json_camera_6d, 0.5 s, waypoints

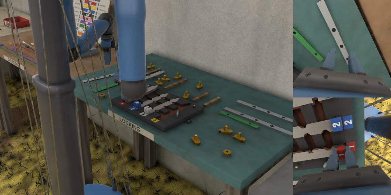R -91 -8 1626, 2 89 46, -73 33 -60, 22. L -210 -199 1928, 0 90 45, 4 -44 89, 37. Base. Camera 769, 0 -90 -44
{"right": {"position": [-0.091, -0.008, 1.626], "rotation": [0.688, 0.319, -0.651, -0.725, 0.333, -0.603], "gripper": 0.022}, "left": {"position": [-0.210, -0.199, 1.928], "rotation": [-0.999, -0.015, 0.037, 0.040, -0.445, 0.895], "gripper": 0.037}, "base": [0.000, 0.000, 0.000]}

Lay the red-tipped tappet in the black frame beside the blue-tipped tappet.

{"right": {"position": [-0.091, -0.003, 1.628], "rotation": [0.689, 0.318, -0.652, -0.725, 0.338, -0.600], "gripper": 0.000}, "left": {"position": [-0.210, -0.199, 1.928], "rotation": [-0.999, -0.015, 0.039, 0.042, -0.445, 0.895], "gripper": 0.037}, "base": [0.000, 0.000, 0.000]}
